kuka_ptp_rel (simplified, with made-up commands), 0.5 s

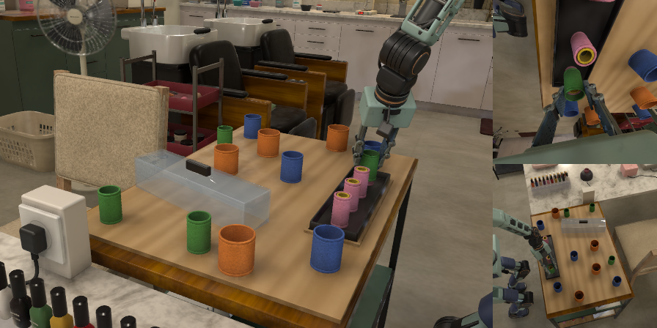R joints 30 21 31 138 -77 36 131, 402 -123 76, 20 -42 -89, 90 44 -1, 39. Torso joints 306. Base. Camera 231 885 443, 40 -84 -37, -90 -44 4

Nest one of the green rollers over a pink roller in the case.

PTP_REL {A1 -1.00, A2 2.07, A3 -1.11, A4 0.10, A5 -3.49, A6 0.02, A7 3.55}
GRIP(30.2)
